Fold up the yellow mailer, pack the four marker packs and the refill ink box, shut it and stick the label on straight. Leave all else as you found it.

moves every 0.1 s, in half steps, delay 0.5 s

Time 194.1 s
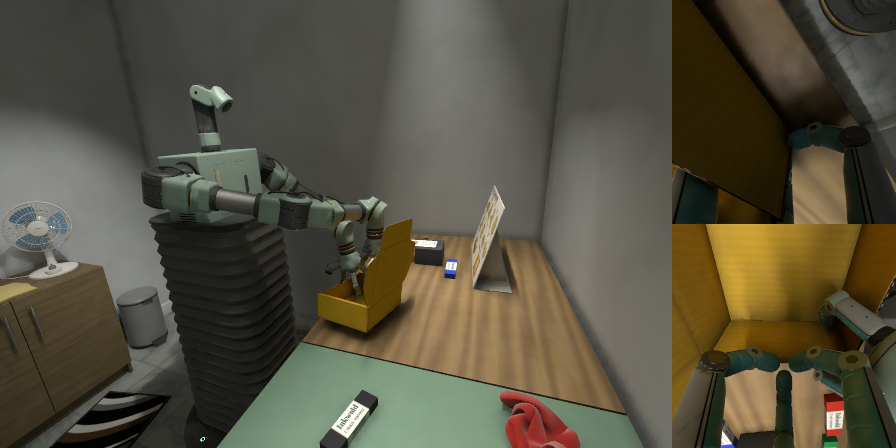C516 R528619494502600503455498589012t500486631i512507631m488507633e466547457 L511636502521597486419525553018t500514629i519489632m487492630e493581579

Rt500496505
R493514493i505500506 Lt499493496m518506483
R490514492t500495505i506501506
R487514488 L497490496
R487514486t500495505e498504490
R487514484i507501506
R487514484 L497490496
R487514486t500494505i507502506
hold
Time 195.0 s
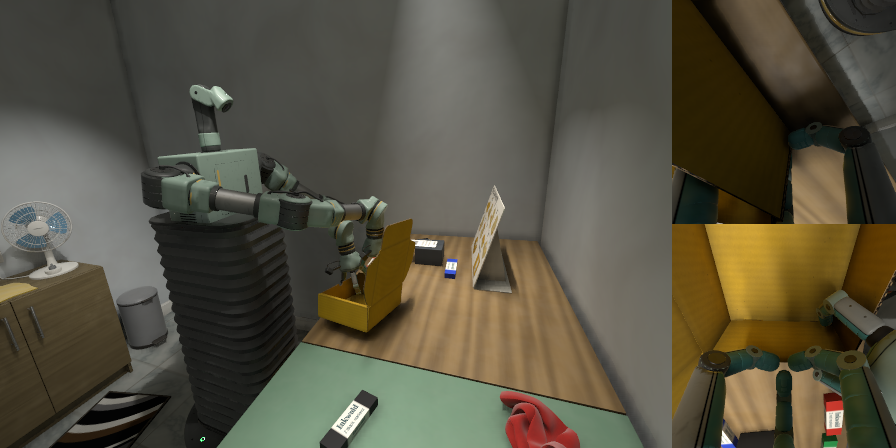C516 R527619493502600503455498589012t500486632i512507632m488507633e466547456 L511636502521597486419525553018t500514629i520489632m488493629e493581579

R490518492i508502506
R491520494i508503506
R491522496 L498490500
R491526496
R493528493t500494506i509503507
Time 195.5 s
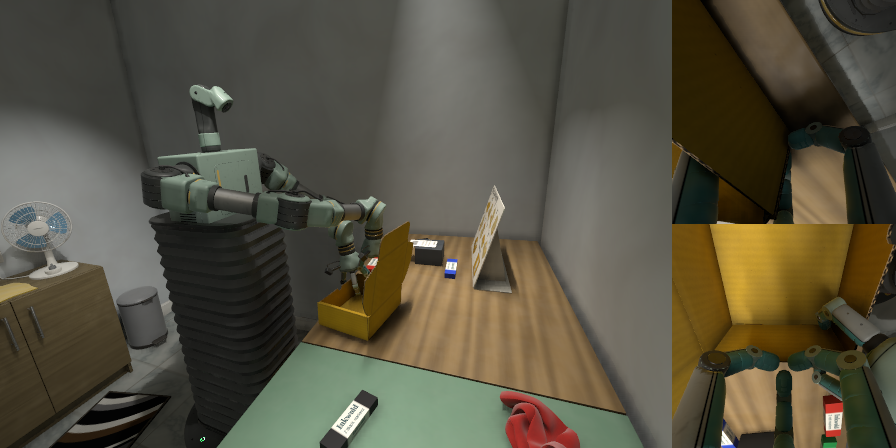C516 R526619492502600503455498589012t500486632i512506632m488507633e466546453 L511636501521597487419525553017t500514629i520490633m489492628e493581579

R491530494i509503507 Li484507487m517505484
R491530494t500493506i509503508 L500488500
R491534494i510503508 Lm516505485
R491534494 Lt499494497
Rt500492507
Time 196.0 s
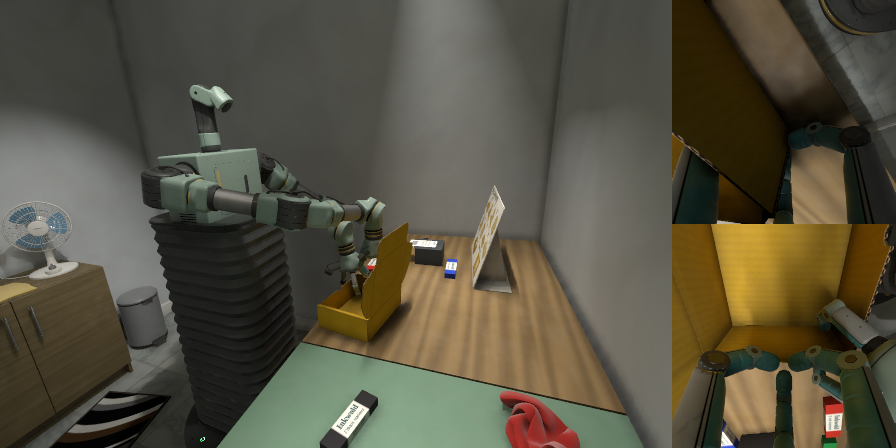C516 R526619491503600503455498589012t500486631i512507631m488507633e466546452 L511637501521597487419525553017t500514629i521490633m489493628e493581579

R491534494i511503509
hold
hold
Rt500491508i512504510
hold
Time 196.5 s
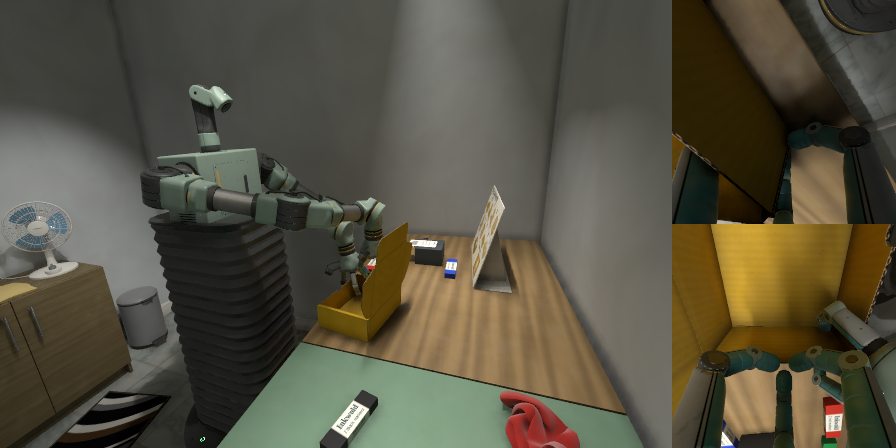C516 R526619491503600504455498589012t500486631i512507631m488507633e466546452 L511637501521597487419525553017t500513629i521490634m490493628e493581579

Li484507486
Rt500490508i513504511
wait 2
L498490500
R491536494t500490509i514504512 L498492500
Rt500489509 L498494500
R491538494i515505512 L498496500i483507485m515505486
L498496498m514505487
L498498498
R491540494i516506512 L498498498m513505489
L497500496i486508486
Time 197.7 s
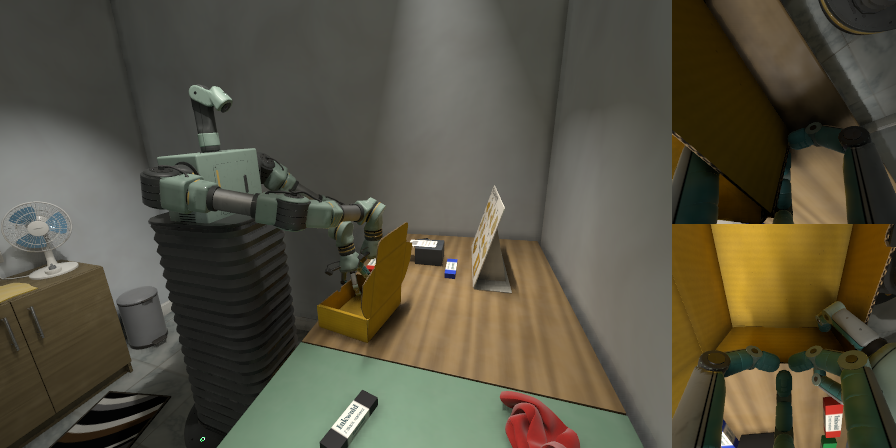C516 R526619491503600504455498589012t500486631i512507631m488507633e466546452 L511637502522597487419525553016t500513629i520490634m490493627e493581579

Rt500489509
Lt499489498i483510485m516509489
R493538495t500489509 Lt499489497i485506489m517509488
Ri516506512 Lt499489496i485503491
Ri516507512 Lt499489494m517510485
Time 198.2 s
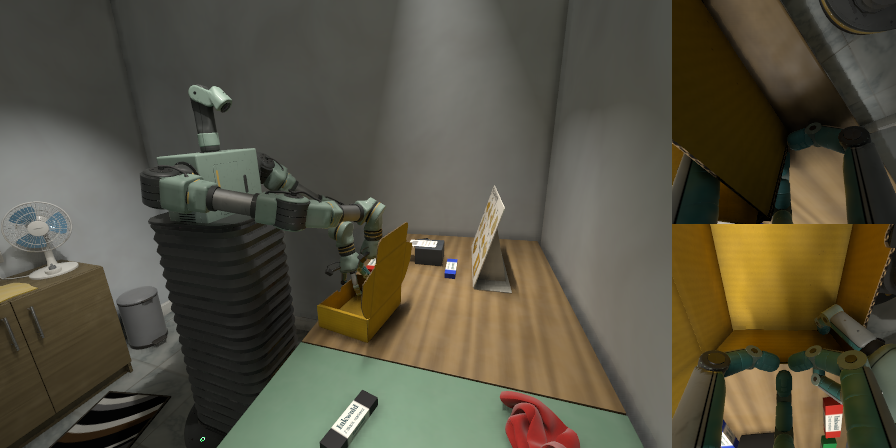C516 R526620491503600504455498589012t500486631i512507631m488507633e466547452 L512637502522597487419525553014t500513628i517490633m491492626e493581579

Ri517507512
hold
Ri517508512
Rt500489508
Lt499489493m516510484
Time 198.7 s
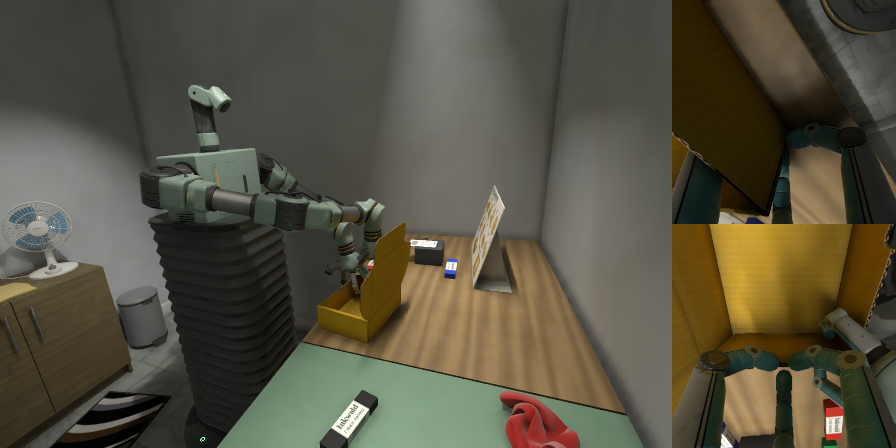C516 R526620491503600503455498589013t500485632i512506632m488507633e466547452 L511637502522597486419526553010t500512631i516494631m492492628e493581580

Ri518509512
hold
hold
Ri518510512 Lt500492495i489503493m513507489
Lt500497499i496501498m505502497
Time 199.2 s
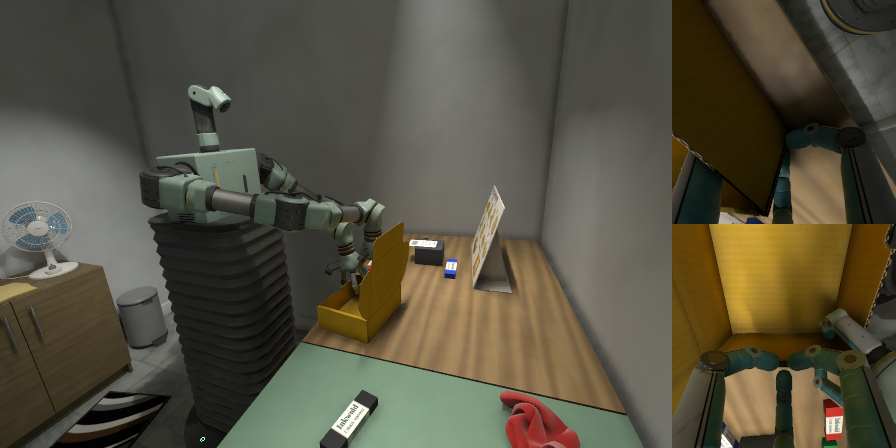C516 R526620491503600503455498589013t500485632i512506632m488507633e466547452 L511637502522597486419526553010t500511631i516494631m492493628e493581580

Ri519511512 Lt500501500i501500500m500499500
Lt500502500i502499500m498499500
Lt500503500i503498500m497497500
Lt500504500i504497500m496497500
Ri519512512 Lt500512502i507494501m490494503
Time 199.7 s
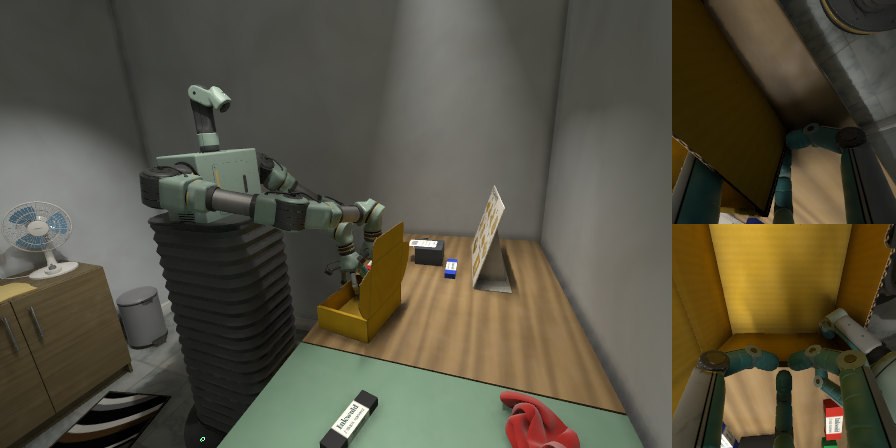C516 R526620491503600503455498589013t500485632i512506632m488507633e466547452 L511637502522597486419526553009t500511630i516494631m492495628e493581580

Lt500514503i504495501m490495504
Ri520512512 Lt500508501m491496503
Lt500502500i500498501m495498502
Ri520512512
Lm498499501
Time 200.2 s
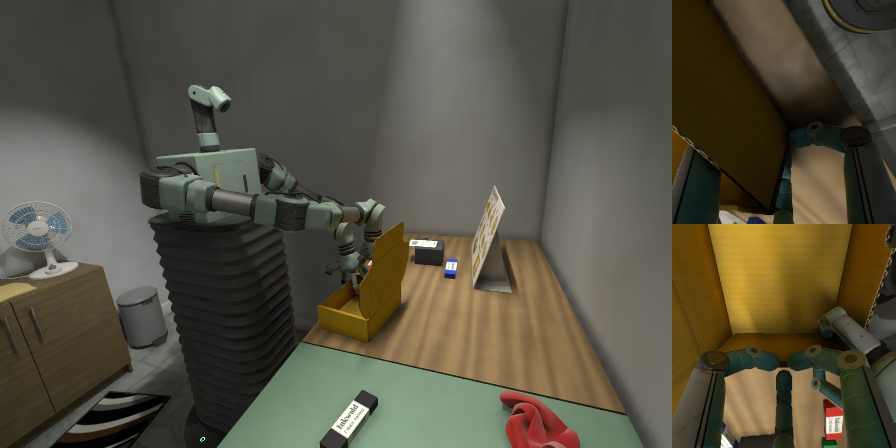C516 R526620491503600504455498589013t500485632i512506632m488507633e466547452 L512637502522596485419527553016t500515631i519493631m489493628e493581579

Lt500501501
hold
R493530497t500486507i523514511m497502500
R493516497t500485508i524515511 L500504502t500502501
R493500497t500485508
R491484498t500486508i524515511
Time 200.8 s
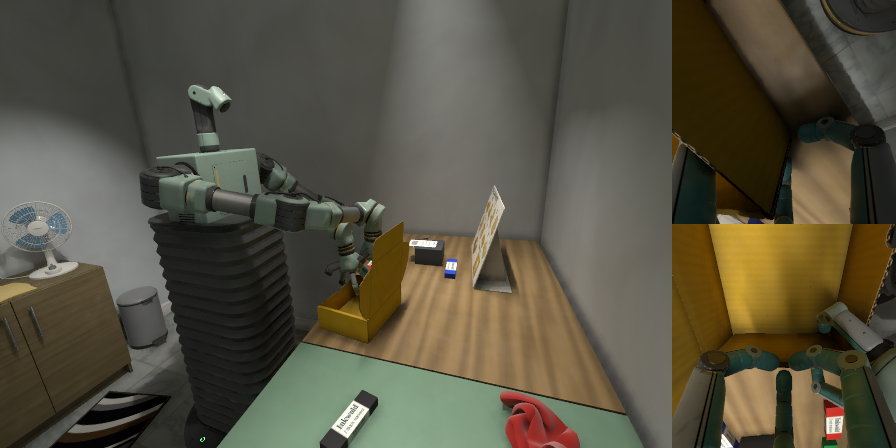C516 R526620491503600504455498589013t500485632i513507632m488507633e466547452 L511637501522597486419526553035t500525632i522487633m478487632e493581579

R491472498i512508505
R495470495t500491505i488493494 Lt500502502
Rt500507496i482489491
Rt500511494i485491492
Rt500510495 Lt500501501
Rt500505497i497498498
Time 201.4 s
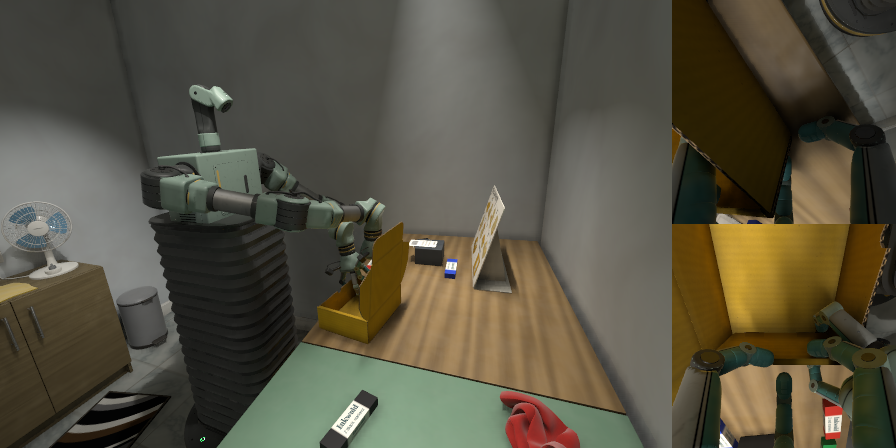C516 R525619490502600503455498589041t500472639i534520642m485509633e466546451 L511637501521597486419525553036t500526632i523487633m478487632e493581579

hold
hold
hold
hold
hold
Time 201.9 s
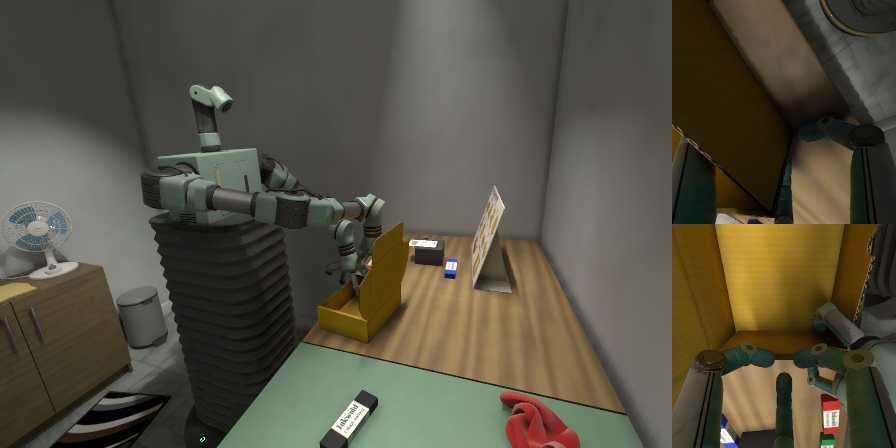C516 R525616490502600503455498589021t500481634i516510633m485509633e466544450 L511637501521597486419525553036t500526633i522487633m478487632e493581579

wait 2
R495484495
R490468490 L498500502
R476442472 L498478502
R458428456 L496450503t500501500
R434434428e479450386 L496426501
R414452408 L496412499t500499499
R399472394 L498400498
R393480387 L500390500
R393484387 L508384509
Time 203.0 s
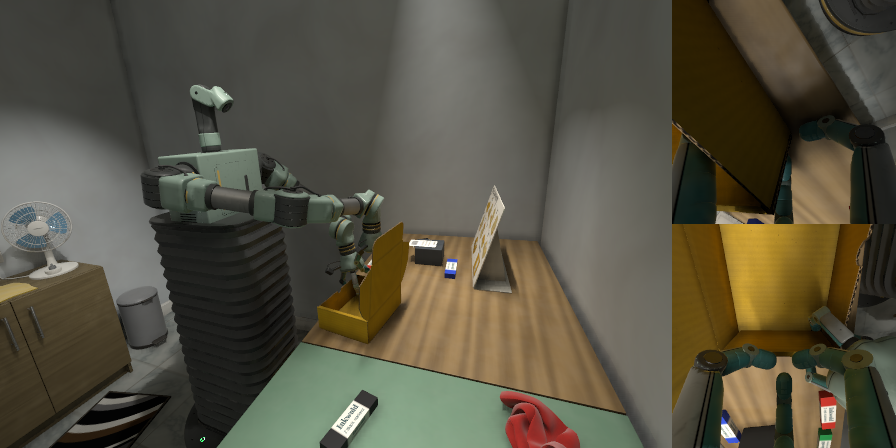C516 R523610487502600503455498589020t500482632i516509633m485509633e466540443 L512635502521597486419526553037t500527633i522487633m478487632e494580579

R393484387 L521388520
R393484387 L543404538
R393484387 L560422553e513446542
R393484387 L575438564e501462555
R393484387 L577450566
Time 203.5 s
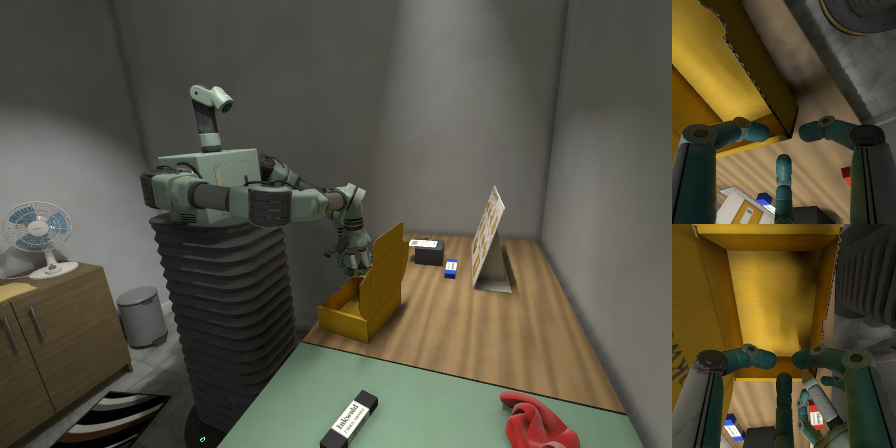C516 R506603468503600503455498589020t500482632i516509633m485509633e456533416 L512616502522596485419526553036t500526633i522487633m478487632e501569579

R393484387 L559466549
R398484392 L535480530
R425488422
hold
R482496483
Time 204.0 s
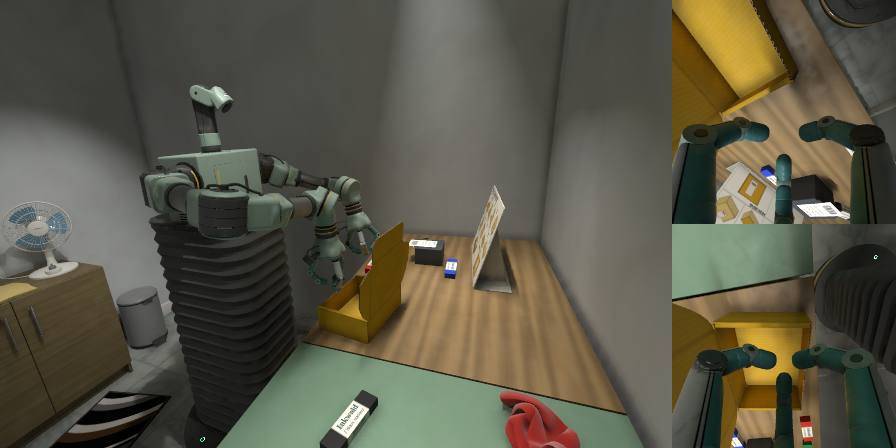C516 R488601448503600503455498589020t500482632i516509633m485509633e441531397 L522602510522597486419526553036t500526633i522487633m478487632e504559586

hold
R498498500
hold
hold
Lt500506506i506497506m494497506
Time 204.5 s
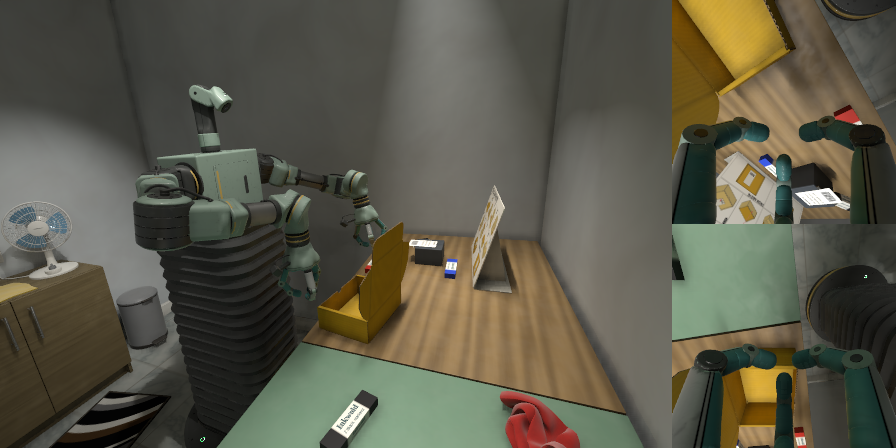C516 R472599432502600504455498589020t500482632i516509633m485509633e420529382 L528598515522597486419526553036t500526633i522487633m478487632e504556591

Lt500519512i521488514m479488514
Lt500540515i533481515m467481515
Lt500546508i537478508m463478508
Lt500534501i526485501
Lt500518498i517490498m483490498
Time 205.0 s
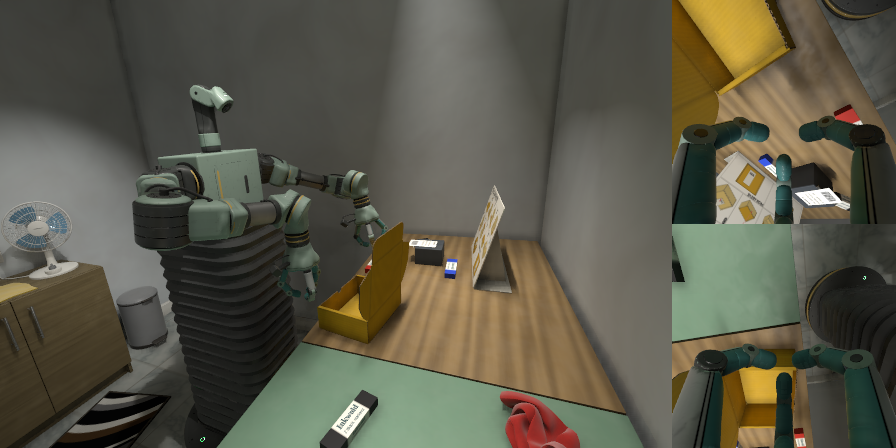C516 R472599431502600503455498589020t500482632i516509633m485509633e420529382 L528598515522597486419526553036t500526633i523487633m477487633e504556591

hold
hold
hold
Rt500492506i506504506m493504506
Rt500476514i523513515m476513515
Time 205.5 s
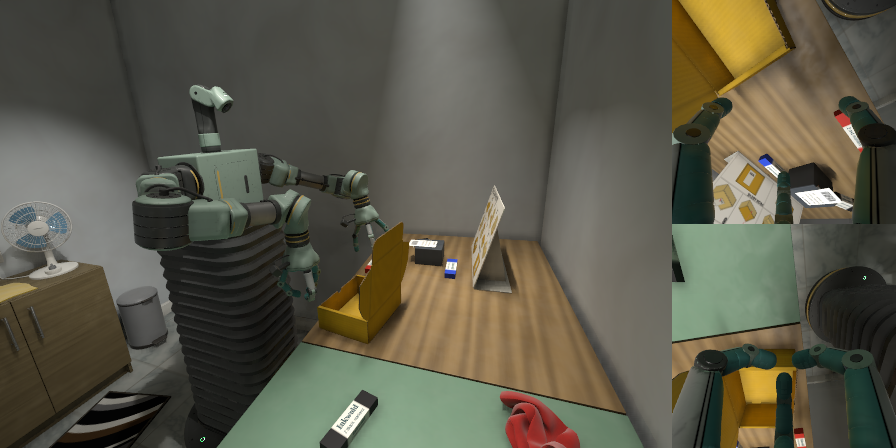C516 R472599431502600503455498589020t500482632i516509633m485509633e420529382 L528599515522597486419526553140t500580647i567462648m434461648e504556591

Rt500452516i540523516m460523516
Rt500450508i546526507m454526507
Rt500465500i532518500m469518500
Rt500480496i519511496m482511496
Rt500491498
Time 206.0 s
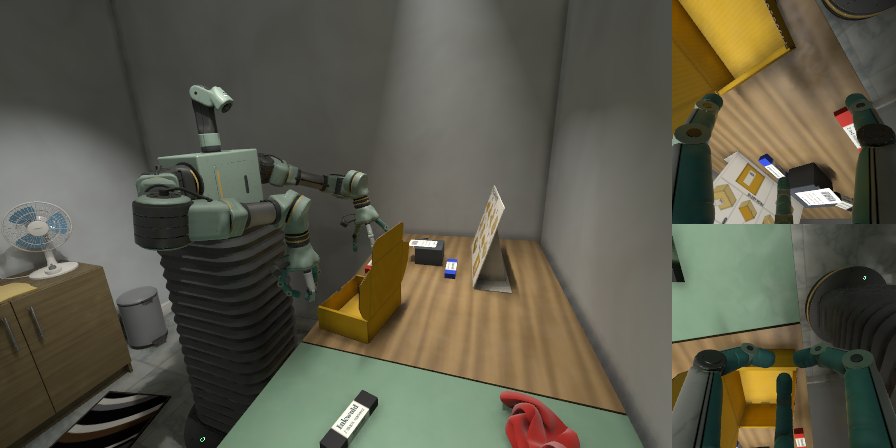C516 R472599431502600503455498589038t500473640i523513640m477514640e420529382 L528599515522597486419526553142t500582647i571459647m429459647e504556591

hold
Rt500498500
Rt500500501
Rt500501500 L504498501t500496500i496502500m503502500
Rt500501500 L537506511500498502500t500488500i490506500m510506500
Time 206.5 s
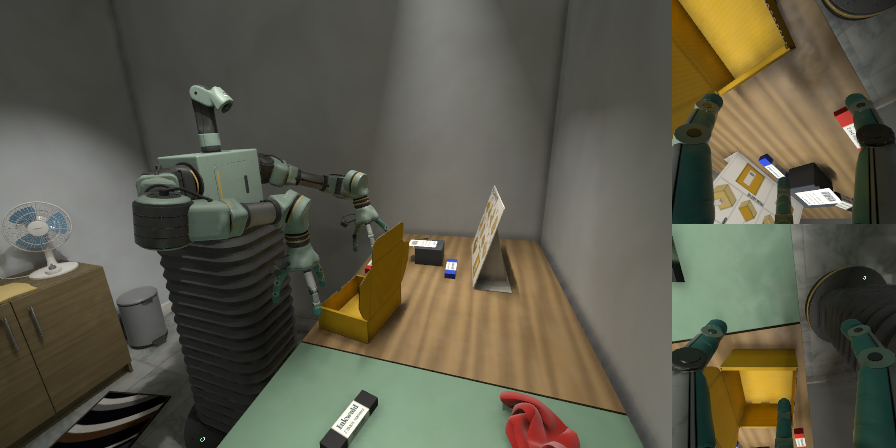C516 R472599431502600503455498589142t500420647i569540647m432540647e420529382 L528599515522597486419526553142t500582647i571459647m429459647e504556591

L576516523501496504500m510506500
L609526533504494507500t500491499i492505499m509505499
L615530533504494507500t500494499i492505499m509505499
L578530512504492507500t500494500i491505500m509506500
L526526487503492505500t500494500i490505500m510506500
L461518461503492505500t500493500i491505500m505503500
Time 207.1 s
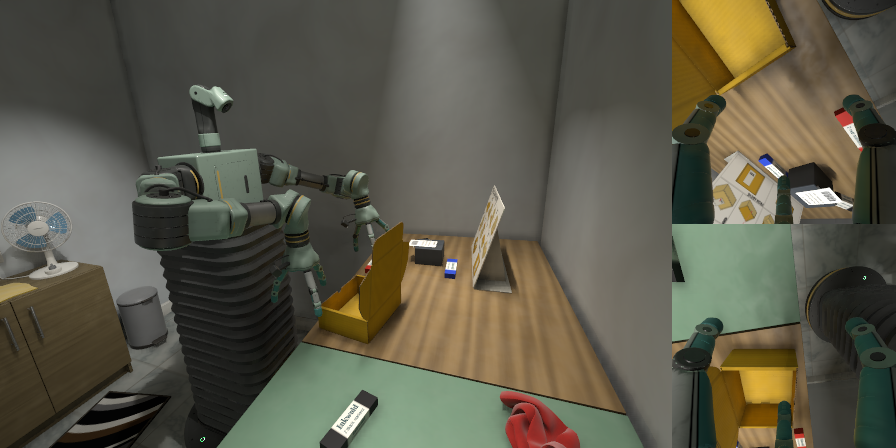C516 R472599431502600503455498589142t500418647i571541646m430541646e420529382 L530599515521597486419525553132t500574647i564463648m436463647e504557591

L415508446503492505500t500493500i496502500m504502500e506510462
L387500446504494507500t500492500i497502500m504502500e506506468
L382498461504494507500t500502500i497502500e505502476
L410498510504494507500t500493500i484510498m516509498e497496515
L450500565506492507500t500497500i499501500m501501500e487492556
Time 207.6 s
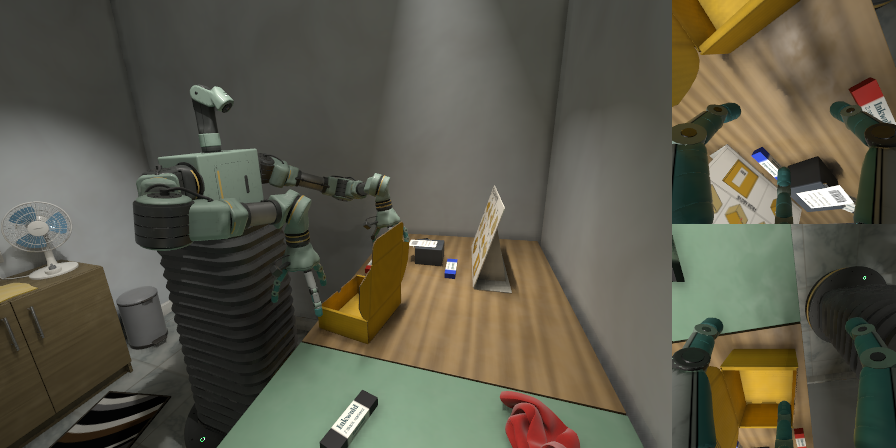C516 R472599432502600503455498589142t500418647i571541646m430541646e420529382 L546605519517598489415520549106t500564647i552470647m449470647e504558588

L492500610506492507500t500495500
L515502630504492509500t500499500m493496501
L526502638504492509500
L532500636504492507500
L532500636504492507500
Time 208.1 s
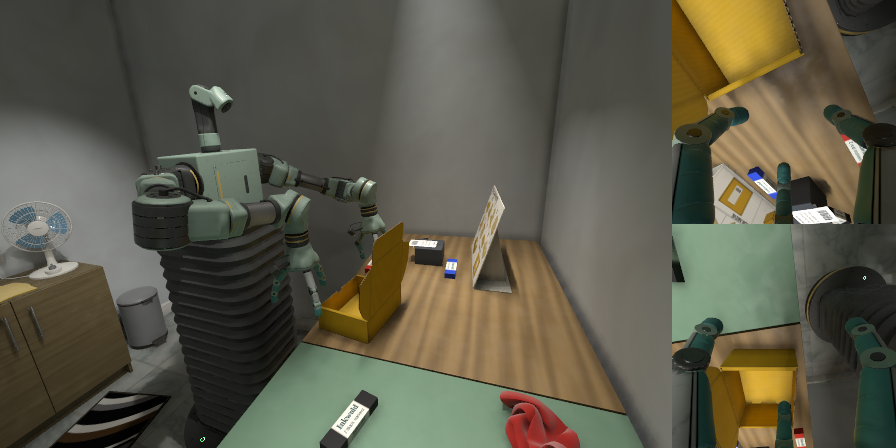C516 R472599431502600503455498589142t500418647i571541646m430541646e420529382 L528606511513599492413515546088t500557647i543475647m457475646e505559584

L533504630506492507500
L527530613506492507500
L520554586506494507500
L511552553e480524514
L506534527502498502500
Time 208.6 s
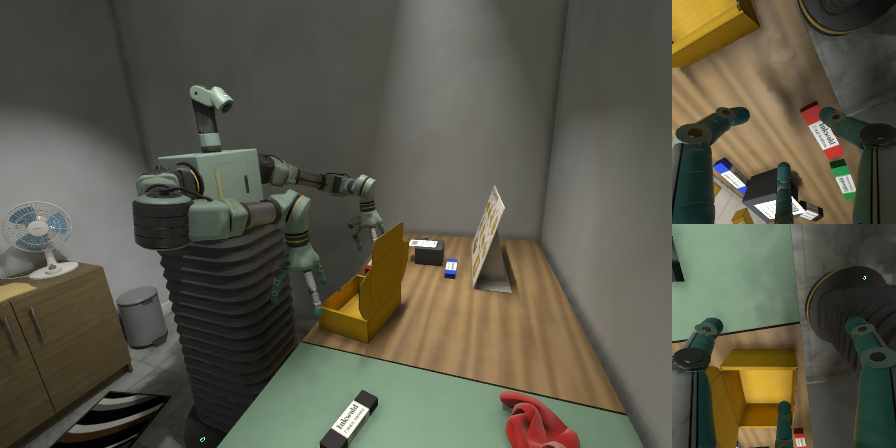C516 R472599432502600503455498589142t500418647i571541646m430541646e420529382 L530607537508600495409509541089t500553647i545474647m455474647e498554606

hold
hold
hold
hold
L496520501500502500500
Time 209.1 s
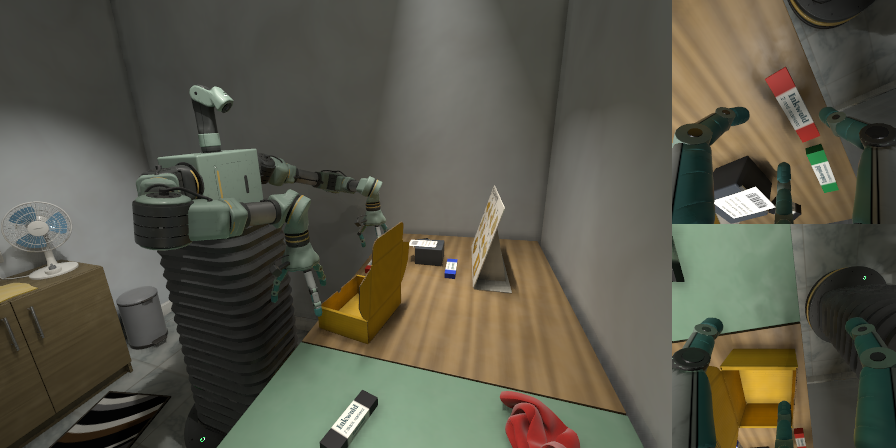C516 R472599432502600503455498589142t500418647i571541646m430541646e420529382 L535614555503600499407503537089t500553647i545474647m455474647e492554614

L495546503
L493566506500504500500
L495572505500504500500
L495564505
L496552503
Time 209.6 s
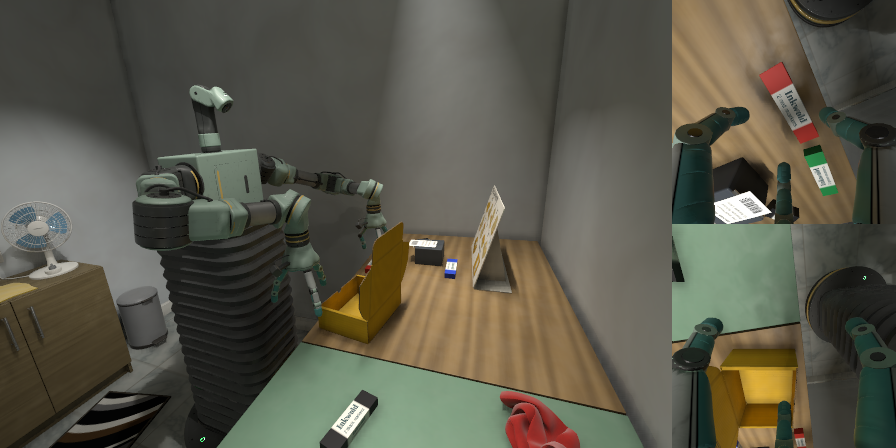C516 R472599432502600503455498589142t500418647i571541646m430541646e420529382 L535615556503600499407503537089t500553647i545474647m455474647e492555614

L496542501
L496536501
L498526498
hold
hold
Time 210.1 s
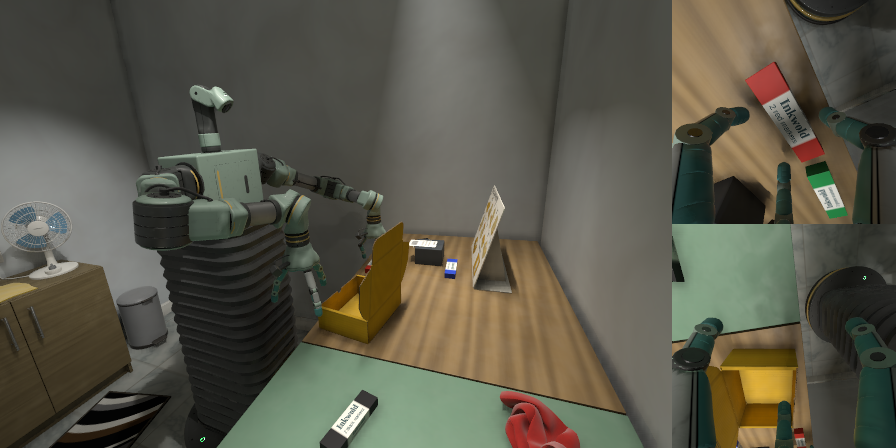C516 R472599432502600503455498589142t500418647i571541646m430541646e420529382 L534628557503600499408503539089t500553647i545474647m455474647e490560613

L498498500t500496500i496502500m503502500
Lt500488500i490506500m510506500
Lt500488500i490506500m510506500
Lt500488500i490506500m510506500
Lt500488500i489506500m511506500
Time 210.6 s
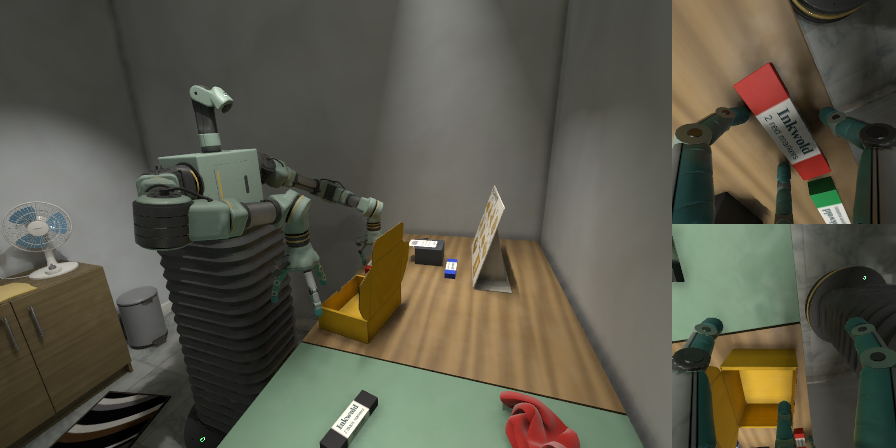C516 R472599432502600503455498589142t500418647i571541646m430541646e420529382 L534634557503600499408503539089t500553647i545474647m455474647e489564612

Lt500488500i489506500m511506500
Lt500498499i497501499m503501499
Lt500495497i494504497m506504497
Lt500489496i489508495m511508495
Lt500486496i487510495m513510495
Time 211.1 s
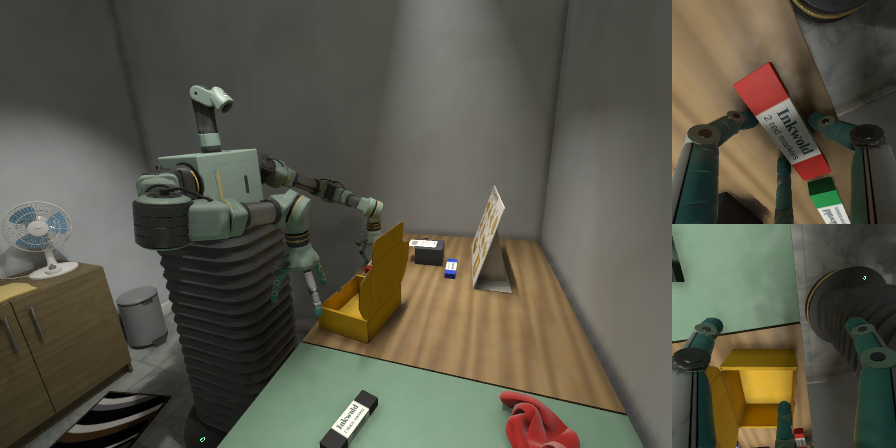C516 R472599432502600503455498589142t500418647i571541646m430541646e420529382 L534634557503600499408503539062t500538647i534481647m465480647e489564612

Lt500484496i489510496m511510496
Lt500483495i493510497m506510497
L498494498t500484495i497510498m502510498
L498478498t500485495i498511497
L498454498i499512497m501511498
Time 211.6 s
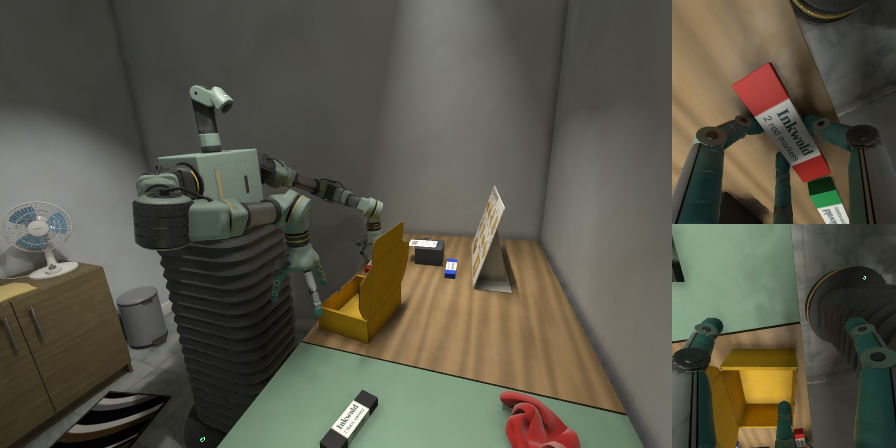C516 R472599432502600503455498589142t500418647i571541646m430541646e420529382 L534634557503600499408503539043t500534646i522484645m477484644e489564612

L498418500
L497388496500502500500t500484495i500512498m500511498
L492372481500504498500
L487376458500506498500
L478406425499506496500i501512498m499511499
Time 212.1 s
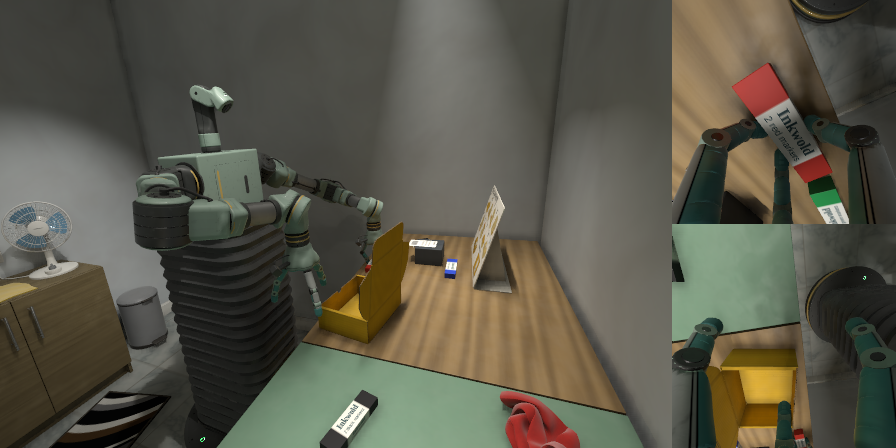C516 R472599432502600503455498589142t500418647i571541646m430541646e420529382 L534633557503600499408503539040t500534647i520485644m480485644e489564612

L472438395497508496500
L466468374497508496500m498511499e547516413
L463482363497508496500e547524400
L463490361497508496500e545526391
L463492361497508496500e542522385
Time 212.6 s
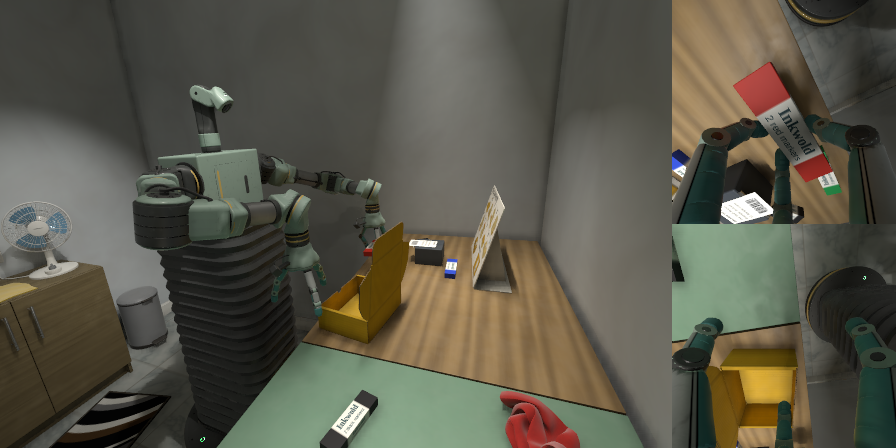C516 R472599432502600503455498589142t500418647i571541646m430541646e420529382 L533612554504600498409504541040t500535647i520486644m480486644e492554614

L463492361497508495500
L465494360497508495500
L465496360497508495500
L469496359497508496500e520516367
L471498359497508496500
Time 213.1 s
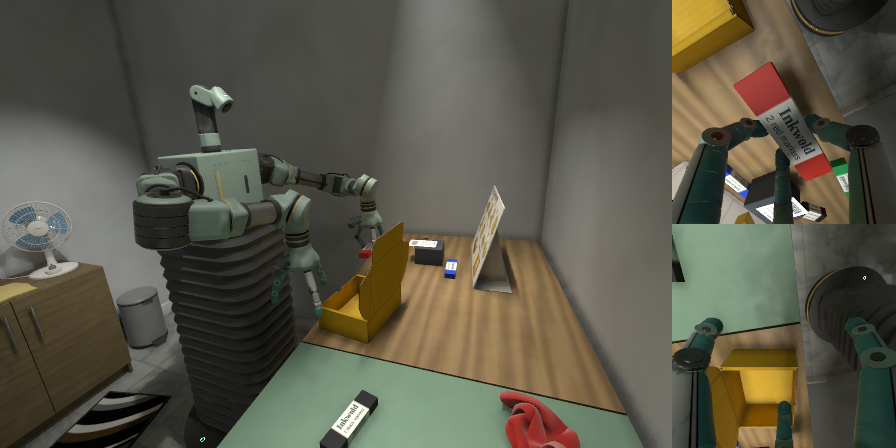C516 R472599431502600503455498589142t500418647i571541646m430541646e420529382 L527607526506600496411507546040t500535647i521486644m479486645e502556595

L471498359497508495500
L473500359497508495500
L473500359497508495500
L473500359e481508357
L474500366e474506362
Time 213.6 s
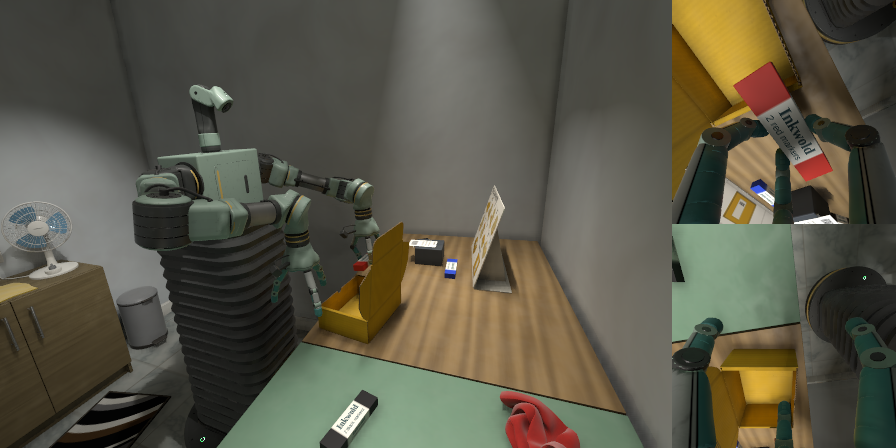C516 R472599431502600503455498589142t500418647i571541646m430541646e420529382 L522606499509599494414511550040t500535647i521486644m479486645e508559571

L480498402
hold
Lt500482494i502511499
L498498498
hold
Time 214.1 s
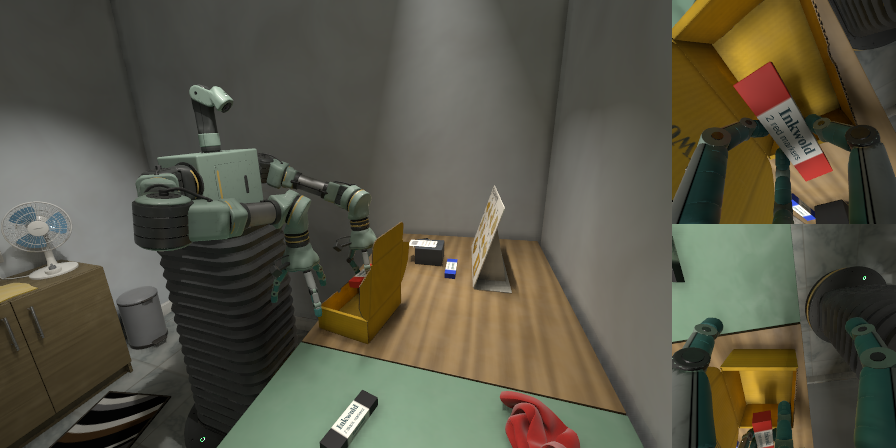C516 R472599431502600503455498589142t500418647i571541646m430541646e420529382 L517607471511599493417513554040t500535647i521486644m479486645e506560544

hold
hold
hold
L499496504
hold
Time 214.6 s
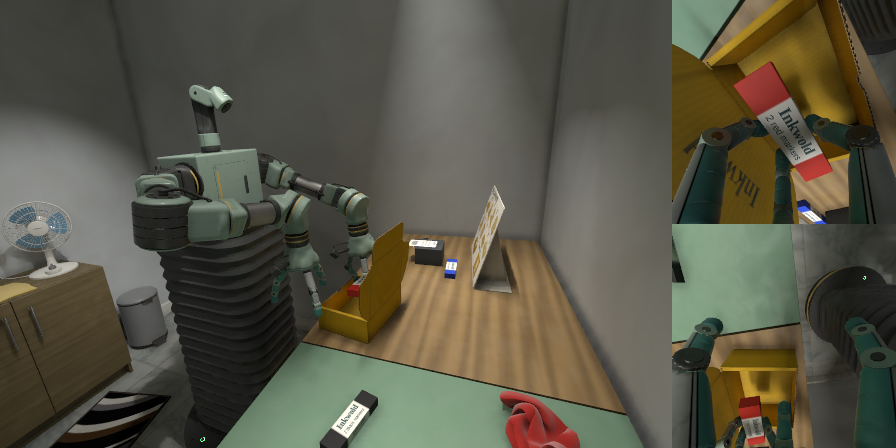C516 R472599431502600503455498589142t500418647i571541646m430541646e420529382 L516607464511599492417514554041t500535647i521486645m479486645e504560538

hold
hold
hold
L507532496
L516570489
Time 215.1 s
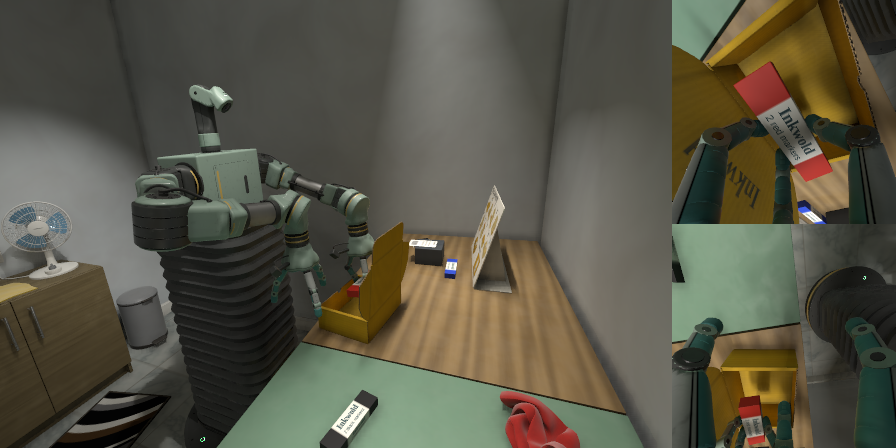C516 R472599431502600504455498589142t500418647i571541646m430541646e420529382 L516607464511599492417514554041t500535647i521486645m479486645e504560538

L521602483
L523608483
L516590487
L509568494500500498500
L504550497
L502540502t500486496i498505499m500504499
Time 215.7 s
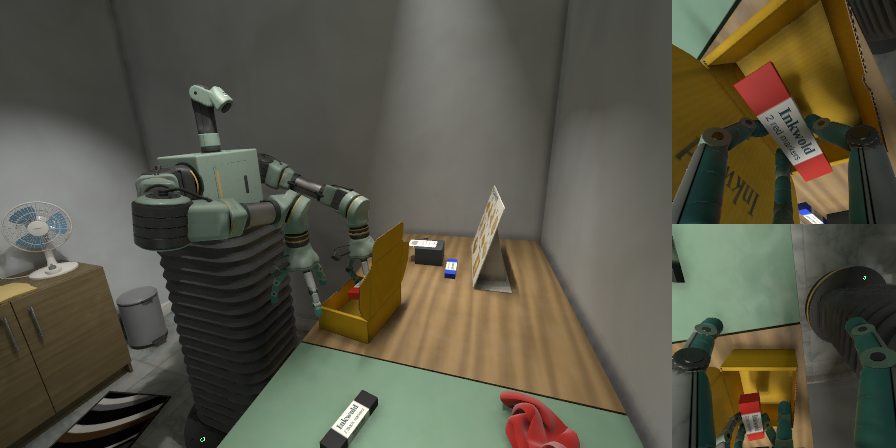C516 R472599431502600503455498589142t500418647i571541646m430541646e420529382 L517611463511599492417514554041t500535647i521486645m479486645e503562537

L500526502t500495499i500503500m499503500
Lt500501500i501500500m499500500
Lt500503500i503500500m498500500
Lt500503500i504499500m497499500
Lt500503500i505498500m495498500
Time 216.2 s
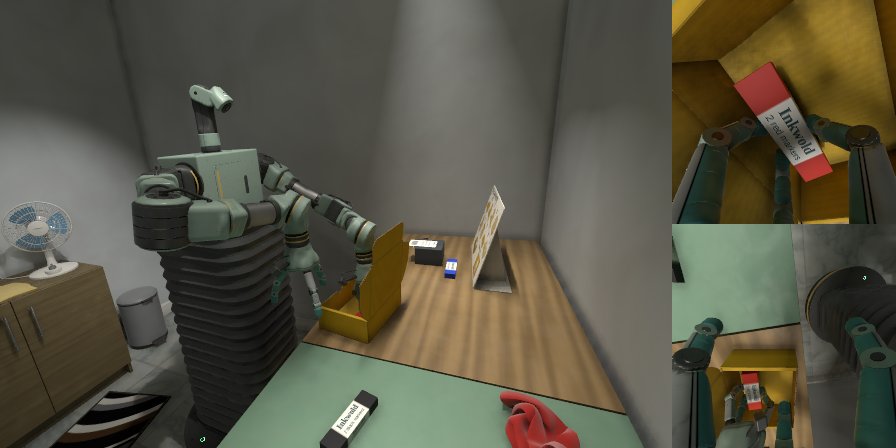C516 R472599431502600504455498589142t500418647i571541646m430541646e420529382 L520629460511599493417514554041t500535647i521486645m479486645e497572533

Lt500504499i509496501m491496501
Lt500502499i508497501m491497501
Lt500499499i507498501m493498501
Lt500497500i504499501m496499501
hold
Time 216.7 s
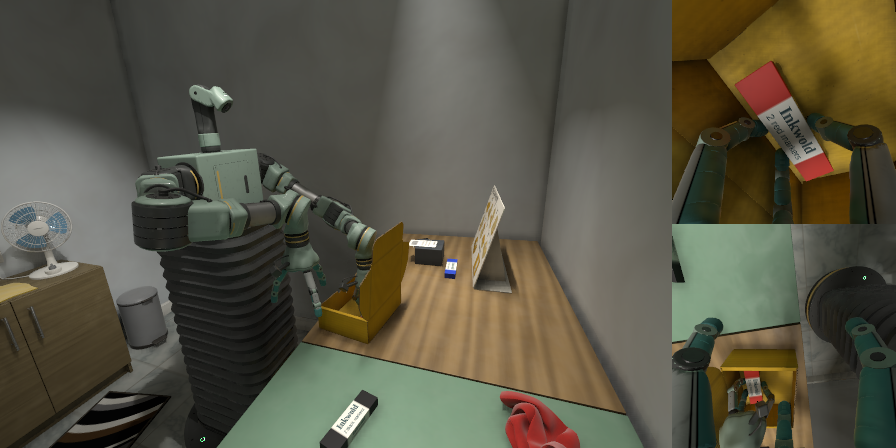C516 R472599431502600504455498589142t500418647i571541646m430541646e420529382 L521632460512599492417514554046t500539647i523485645m478485645e496573533

hold
hold
Lm499500500
hold
hold
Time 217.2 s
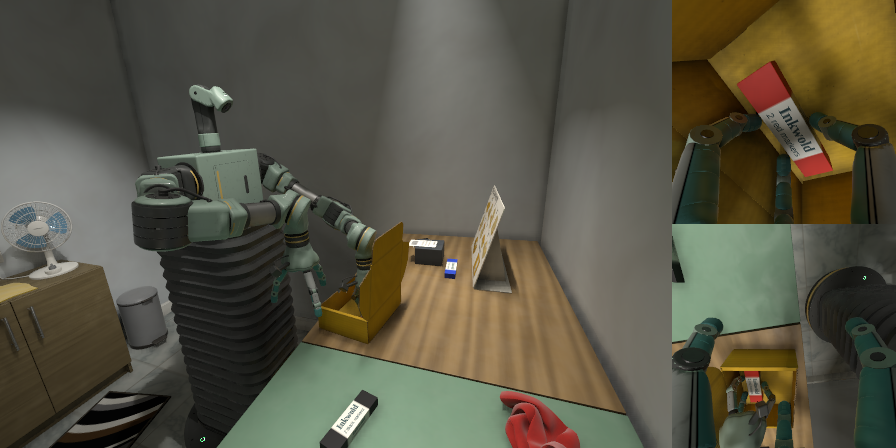C516 R472599431502600504455498589142t500418647i571541646m430541646e420529382 L521632460512599492417514554060t500540646i532481646m468481646e496573533

R524518528498496500500t500508500i492495500m508495500 L498482502
R545538542498490500500t500512500i489494500m511493500 L498468502
R550546516498486500500t500511500i490494500m510494500 L500456502
R540538465500484500500t500508500i490494500m510494500 L499448504
R517520415500484500500t500506500i490494500m510494500 L490420510
R500508384500486500500t500505499i490494500m510494500 L480390521
R492500371500484500500t500505499i491495500m509495500 L479378547
R495498368498484500500t500507500i496498500m504498500 L488388578
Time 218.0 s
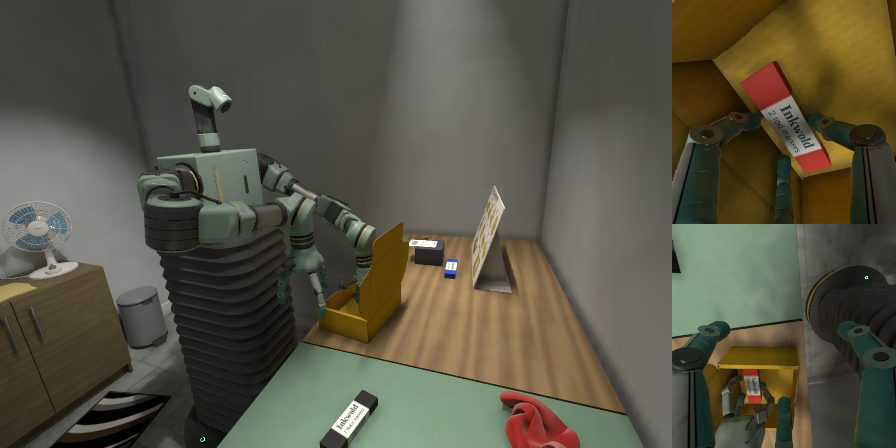C516 R477603435501600503451498587124t500430647i561535647m440535647e426532386 L521629460512599492417514554061t500539646i533481647m467481646e497571533

R512498371498484500500t500508500i496498500m503498500 L507418611e541458598
R534498379498484500500t500504500i499499500m501499500 L522448634e531476620
R561496391498484500500t500504500i489493499m511493499 L531470649e519488633
R585496405498484500500t500501500i499499500m501500500 L533480652e510492639
R599496416498484500500t500501500i498499500m501499500 L533484652e502490638
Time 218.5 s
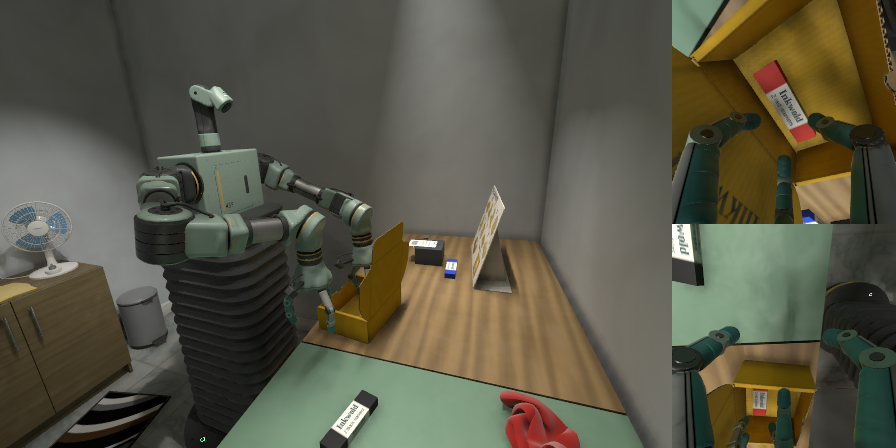C516 R479606414500600503442497582098t500439647i548528647m453527647e417535381 L518611465512599492417515554061t500539646i533481647m467481646e504562540

R605498423498484500500t500503500i504503500m496503500 L533484650e493490636
R591498428500486500500 L531484641e487488625
R576498431498488500500t500502500 L529484629e482488612
R541500432498488500500 L522488606e482490590
R487502435498486500500m499500500 L515490571e487494556
